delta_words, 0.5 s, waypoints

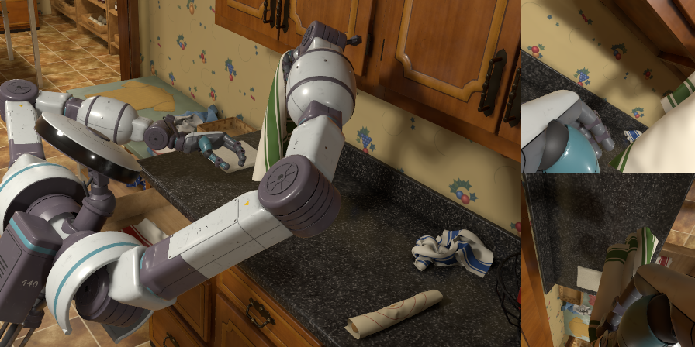R 115 491 1564, -27 -5 96, -8 100 3, 0, tips 21 53 153, 31 65 156, 6 62 154. L -35 859 1662, 66 31 -69, -74 9 -67, 41, tips 22 -27 153, 29 -89 155, 5 -89 154. Base. Camera 1957, 3 47 88, 100 -6 0

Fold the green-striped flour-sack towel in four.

R right 0 tipaway 0t505533484i498474488m500491495 L right 0 open 1t500501500i500500500m500500500 B500500500
